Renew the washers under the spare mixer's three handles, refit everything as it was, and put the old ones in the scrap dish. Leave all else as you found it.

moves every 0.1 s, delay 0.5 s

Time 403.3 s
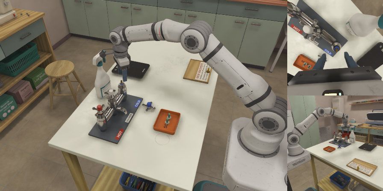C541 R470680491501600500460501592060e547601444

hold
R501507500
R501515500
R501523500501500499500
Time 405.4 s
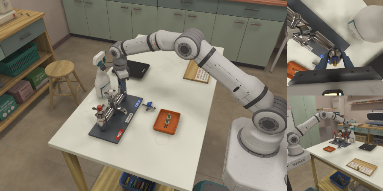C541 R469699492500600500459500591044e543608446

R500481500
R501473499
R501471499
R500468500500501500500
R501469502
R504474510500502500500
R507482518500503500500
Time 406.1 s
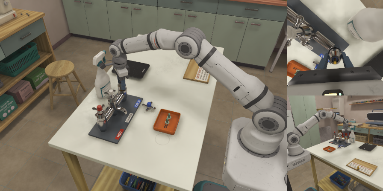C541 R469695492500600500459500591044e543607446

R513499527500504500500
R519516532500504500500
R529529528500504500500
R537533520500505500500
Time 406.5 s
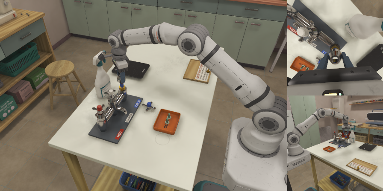C541 R469683492500600500460500592044e546603444

R543533510500505500500
R544533505500504500500
R542537502500504500500
R538540500500505499500
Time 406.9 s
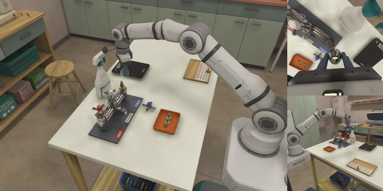C541 R474682502500600500465500594044e548604449

R529543499500505499500
R520543500500504500500
R510537500
R504528500501502500500
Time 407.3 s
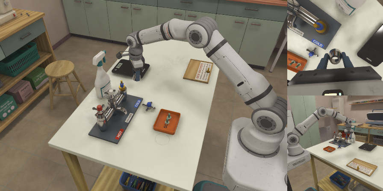C541 R491696508500600500471500596044e555599453

R501518500
R501512499
hold
R500501500
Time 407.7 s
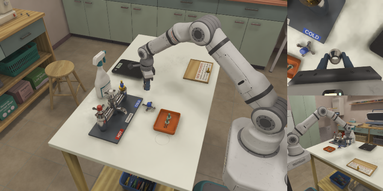C541 R503713508500600500477500597044e557600456

hold
hold
hold
R500500500499500500517
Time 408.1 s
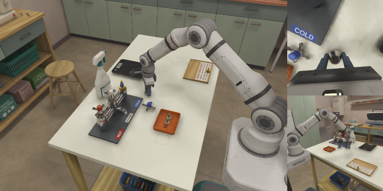C541 R504722508500600501479500598044e555604458

hold
R500500500500500500500
hold
hold
hold
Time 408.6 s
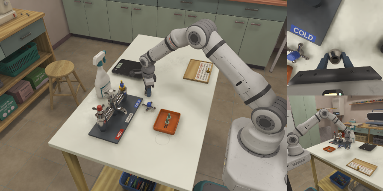C541 R504723508500600501479499598044e555604458

R500495500
R500487500500499500500
R495478497500496500485
R486471493500491500500
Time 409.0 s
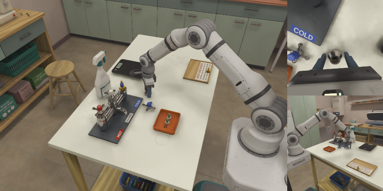C541 R504723508500600500479500598061e555605459

R476467489500487500500
R469465486500484500500
R466465484500484500500
R464465483500483500500
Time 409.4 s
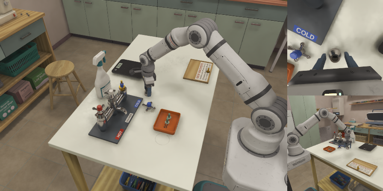C541 R504720508500600500478500597061e556603458

R464466483500483500500
R464466484500484500500
R466468485500485500500
R470471486500486500500
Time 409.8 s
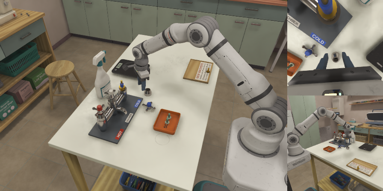C541 R493706503500600500459500591046e555599453

R476477489500489500500
R484484492500492500500
R491491496
R496496498
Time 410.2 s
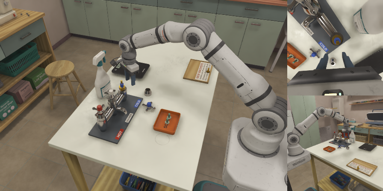C541 R478692496500600500439500579046e550599447

hold
hold
hold
R501500500500499500500
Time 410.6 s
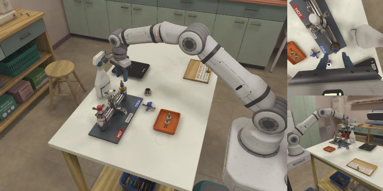C541 R470683492500600501428500570046e546602444

hold
hold
hold
R500507500
R500515501499501500500
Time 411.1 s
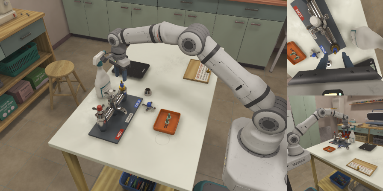C541 R469683492500600500428500570046e546603444

R500523500
R500526500
R500526499
R500522500
R500517500
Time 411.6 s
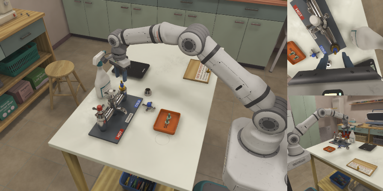C541 R469685492500600500428500569046e546603444

R500512500
R500506500
hold
hold
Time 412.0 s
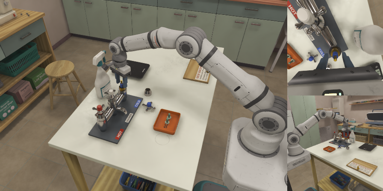C541 R469695492500600500428501570046e544606445

R501499500500500500475
hold
hold
hold
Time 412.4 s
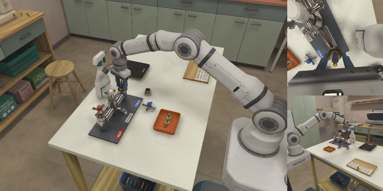C541 R469699492500600500428501570046e543609446

hold
hold
hold
hold
hold
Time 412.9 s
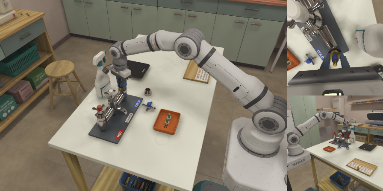C541 R469699492500600499428501570030e543609446

hold
hold
R500499499
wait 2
R501499499500487500500
R501499499500473500500
R501499499500459500500
R500499499501450500500
R500499499501446500500
R501499499501445500500
R501499499501445500500
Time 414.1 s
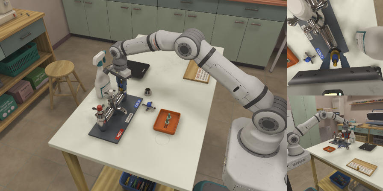C541 R469699492500600500421501561030e543608446

R501499499501445500500
R501499499501445500500
R501499499501445500500
R501499499501446500500
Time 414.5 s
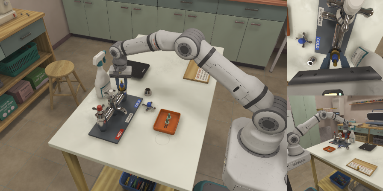C541 R469699492500600499400500497030e543608446

R501499499501446500500
R501499499501446500500
R501499499501445500500
R501499499501445500500
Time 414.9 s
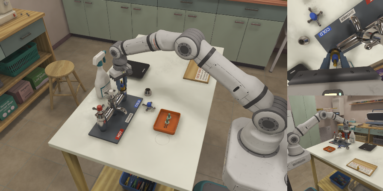C541 R469699492500600499431500427030e543608446

R501499499501446500500
R501499499501446500500
R501499499501446500500
R501499499501446500500
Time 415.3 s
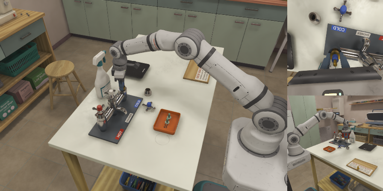C541 R469699492500600499501499400030e543608446

R501499499501446501500
R501499499501446500500
R501499499501447500500
R501499499500454501500
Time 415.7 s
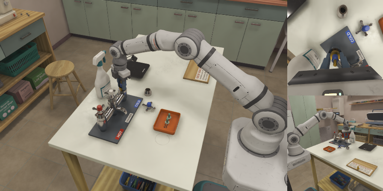C541 R469699492500600499571499430030e543608446

R500499499500465500500
R500499499501480501500
hold
hold
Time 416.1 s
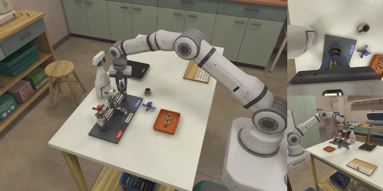C541 R469699492501600499600499499030e543608446

hold
R501499499500500500500
hold
hold
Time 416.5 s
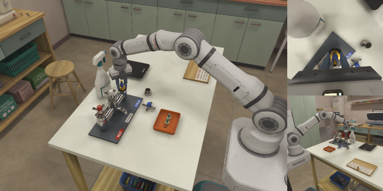C541 R469699492500600500591500541030e543608446

hold
R501499500500500500500
hold
hold
hold
R501499500500500500500
hold
hold
hold
R501499500500501500513
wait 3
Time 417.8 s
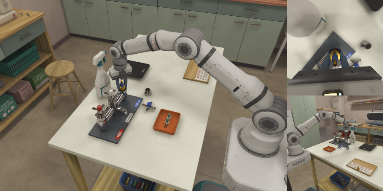C541 R469699492500600500591500542030e543608446

R500500500500500500500
hold
R500500500500502500500
R500499500500513501500
R500499500500526501500
R500499499500539500500
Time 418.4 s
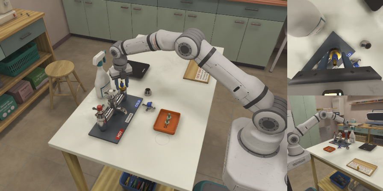C541 R469699492500600500591500542043e543608446

R500500499500548500500
R500500500500553500500
R501500500499554500500
R501500500499554500500
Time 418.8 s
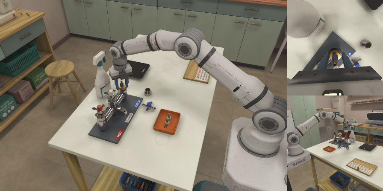C541 R469699492500600500593500536043e543608446

R500500500500554500500
R500499500500554500500
R500499500500554500500
R500499500500554500500
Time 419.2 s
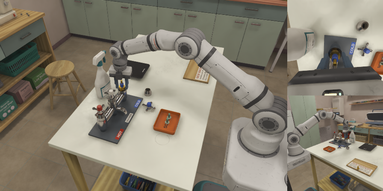C541 R469699492500600500596500473043e543608446

R500500500500554500500
R500500500499554501500
R500500500499554501500
R501499500500555500500
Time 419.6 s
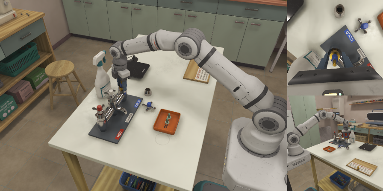C541 R469699492500600500550500413043e543608446

R500500499500555500500
R500500500500554500500
R500500500499554500500
R500499500499554500500
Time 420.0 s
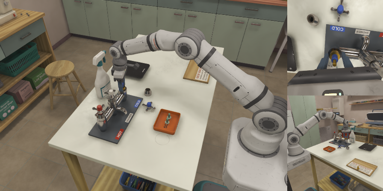C541 R469699492500600500475500403043e543608446

R500499500500554501500
R501499500500554501500
R501500500500554500500
R500500500499554500500
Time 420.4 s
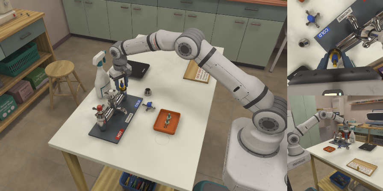C541 R469699492500600500414500448043e543608446

R500500500500553500500
R500499500500546500500
R500499499500536500500
R500500500500522500500
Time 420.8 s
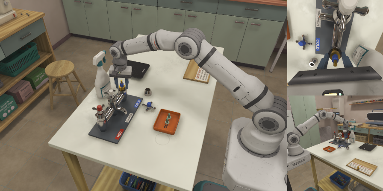C541 R469699492500600500403500523043e543608446

hold
hold
R500500500500499500478
hold
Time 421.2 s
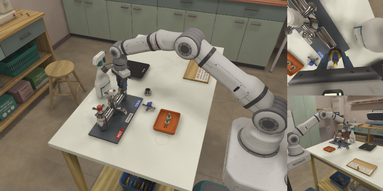C541 R469699492500600500443500582043e543608446

hold
hold
hold
hold
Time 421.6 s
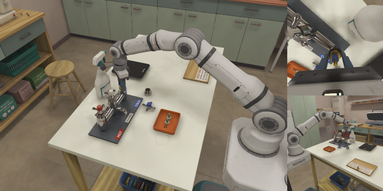C541 R469699492500600500460500592043e543608446

R501499499500499500500
R501499499500489500500
R501499499500476500500
R501499499500462500500
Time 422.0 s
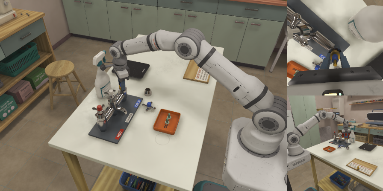C541 R469699492500600500459500591030e543608446

R501499499500452500500
R501499499500447500500
R501499499500445500500
R501499499500445500500
R501499499500445500500
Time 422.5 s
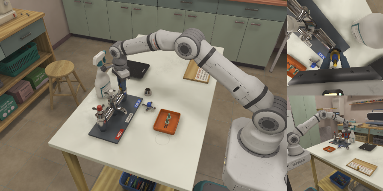C541 R469699492500600500440500580030e543608446

R501499499501445500500
R500499499501445500500
R500499499501445500500
R500499499501445500500
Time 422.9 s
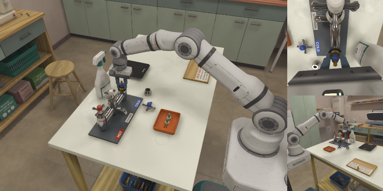C541 R469699492500600500402500518030e543608446

R500499499501445500500
R500499499501445500500
R500499499501446500500
R500499499501446500500
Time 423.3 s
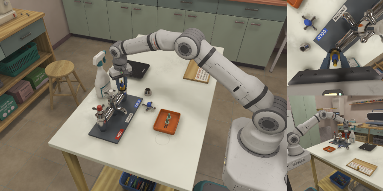C541 R469699492500600499417500444030e543608446

R500499499501446500500
R500499499501445500500
R500499499501445501500
R500499499501446501500
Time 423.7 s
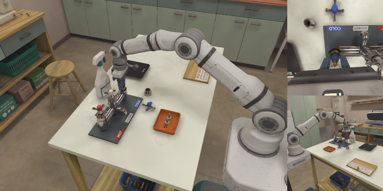C541 R469699492500600499481499402030e543608446

R500499499501446501500
R500499499501446501500
R500499499501446501500
R500499499501447501500
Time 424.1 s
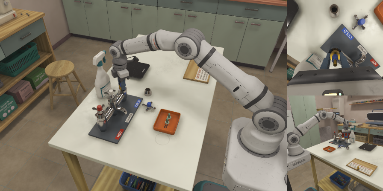C541 R469699492501600499555499417030e543608446

R500499499501454501500
R500499499500464501500
R501499499500479501500
R501499499500491501500
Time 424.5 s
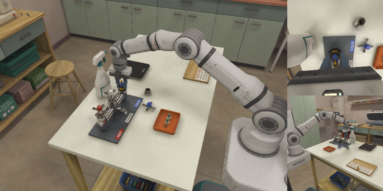C541 R469698492501600499598499478030e543608446

hold
hold
R501499500500500500500
hold
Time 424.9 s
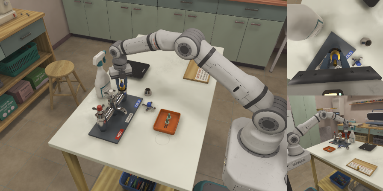C541 R469698492501600500593500537030e543608446

hold
hold
R501499500500500500500
hold
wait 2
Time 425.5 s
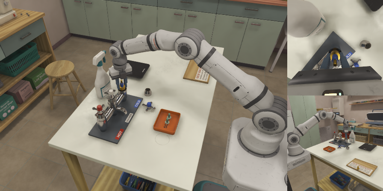C541 R469698492501600500591500542030e543608446

hold
R501499500500500500513
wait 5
R500500499500508500500
R500500499500520501500
R500500499500533501500
R500499500500545500500
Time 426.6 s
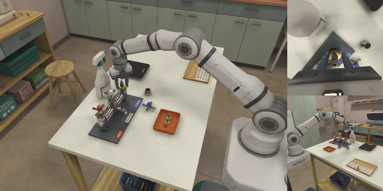C541 R469698492501600500591500542043e543608446

R500500500500552500500
R500500500500554500500
R500500500500554500500
R500499500499554500500
